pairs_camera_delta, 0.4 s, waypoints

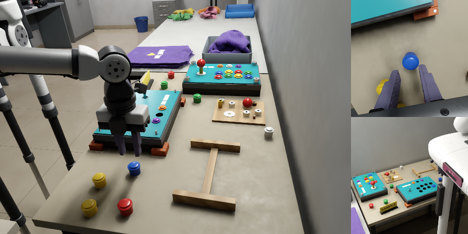R -113 82 651, 6 85 52, 98 6 -21, 31. Base. Camera 480, -7 -85 -52

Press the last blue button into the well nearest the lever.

position x=+0 y=+2 z=+1 rotation rx=-0.4 ry=+0.2 rz=-0.7 | base forward=+0 left=+0 turn_left=+0.0
